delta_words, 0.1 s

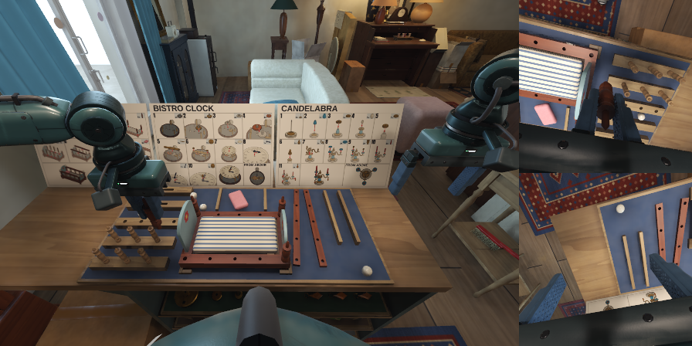R 331 293 288, 1 100 0, -100 1 2, 110. L -224 341 266, 0 100 1, -100 0 1, 19. Base. Head 0 41. Camera 558, 0 66 75, 100 0 0

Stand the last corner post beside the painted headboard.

R right 0 L right 31 down 18 near 17 tipaway 0 close 19 B500500500 E499499
